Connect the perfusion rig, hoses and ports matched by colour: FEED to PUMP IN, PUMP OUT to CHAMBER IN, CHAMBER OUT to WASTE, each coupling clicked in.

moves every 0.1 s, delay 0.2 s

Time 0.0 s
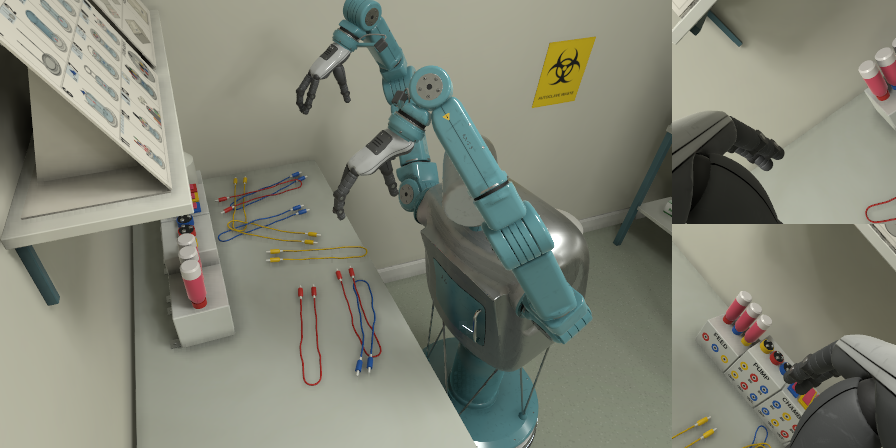C539 R496630525500600500413500451096t515488623i521606624m504606625e547638568 L516630426500600500587500549096t515512623i521394624m504394625e578631403

hold
Rm500498500
Ri498500500m500481499
Ri496500500m500456485
Ri495500500m501445462
Rm502459456
Ri498500500m502483469
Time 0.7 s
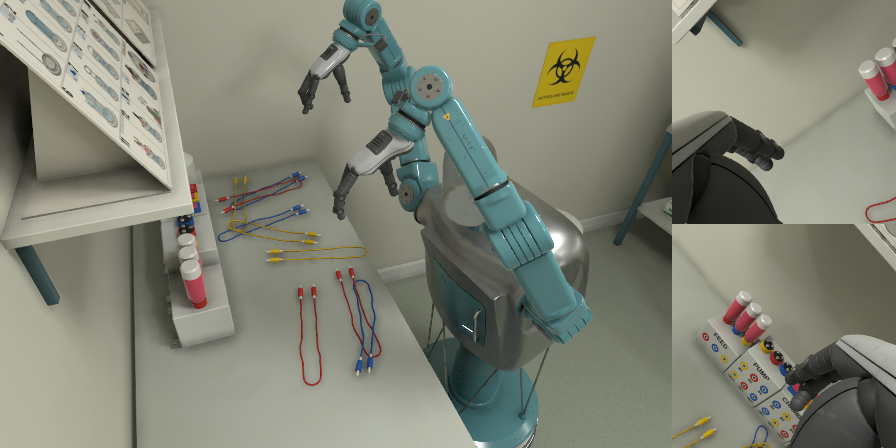C539 R496630525500600500413500451086t515488623i518605624m504572617e547638568 L516630426500600500587500549096t515512623i521394624m504394625e578631403

Rm501496487
Rm500499494
Rm500500496
R500499500m500500497 L500498500
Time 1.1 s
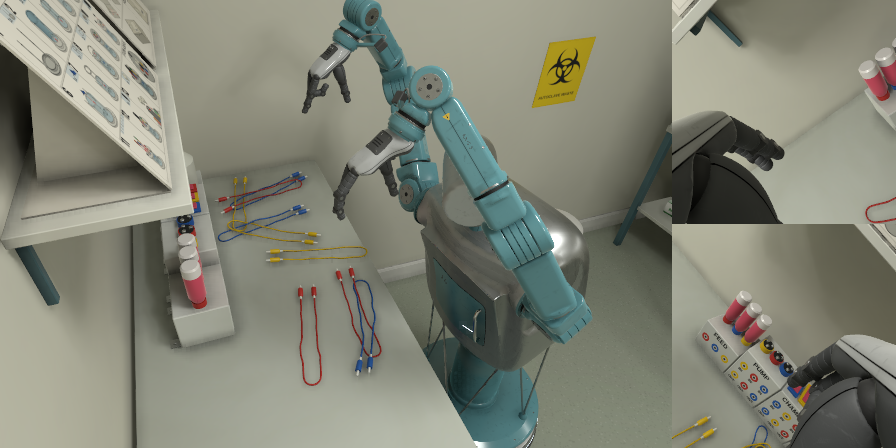C539 R496630525500600500413500451072t515488623i516605624m506544578e547638568 L516630426500600500587500549096t515512623i521394624m504394625e578631403

R501495501e500496501 L501495501e501496502
R502490501e501491502 L502490501e502491502
R503485501e502486503 L503485501e503486503
R502482501500500501500e503481503 L502481501500500501500e504483505
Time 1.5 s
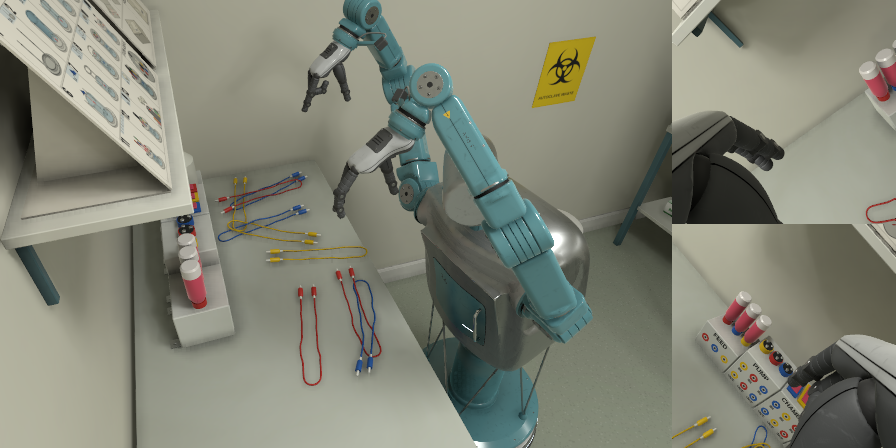C539 R496627525500600500413500451072t515488623i516605624m506544575e547636568 L517627427500600500587500549096t515512623i521394624m504394625e578629404

R501478500e503478501 L501477501e503481509
R501474500e503475498 L500474501e503481515
R500475500e503475498 L500475501e503481515
R500477501e503476500 L500477500e503481513
